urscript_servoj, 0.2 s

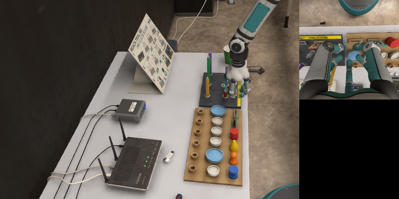R joints 18 24 130 -2 26 -52, 436 -125 125, 0 -1 -100, 82 57 -1, 40, tips 0 -28 147, 27 -9 147, 16 23 146, -16 23 146, -26 -8 146. Torso joints 822. Base. Camera 464 1168 1087, 22 -76 -61, -97 -20 -10
servoj([0.3152, 0.4135, 2.2635, -0.0279, 0.4585, -0.8996])
rq_move(190)
set_thumb([0.000, -0.028, 0.147])
set_index([0.027, -0.009, 0.147])
set_middle([0.016, 0.023, 0.146])
set_ring([-0.016, 0.023, 0.146])
set_little([-0.026, -0.008, 0.146])
set_torso([0.822])
set_base([0.000, 0.000, 0.0000])

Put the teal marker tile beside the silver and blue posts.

servoj([0.1961, 0.3879, 2.3041, -0.0013, 0.4467, -0.8125])
rq_move(191)
set_index([0.027, -0.008, 0.147])
set_middle([0.016, 0.022, 0.146])
set_ring([-0.017, 0.022, 0.146])
set_base([0.000, 0.000, 0.0003])
